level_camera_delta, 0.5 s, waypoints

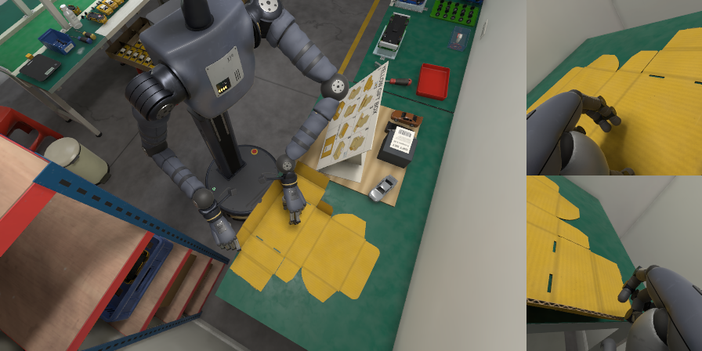R -167 978 159, 16 96 -25, 50 -30 -82, 30, tips 16 16 107, 16 78 108, 7 44 75, -10 40 66, -22 39 59. L 44 991 269, -9 97 -25, -39 19 90, 53, tips 15 -13 124, 24 -81 125, 6 -81 125, -10 -40 66, -21 -39 59. Base. Camera 1815, -5 91 41, 100 6 0

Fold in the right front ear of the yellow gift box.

R512498482500500500501t500500501i500500500m500500500r500500499l500500500 L501508501499500500502t502503501i500500500m500500500l500500500 B500500500
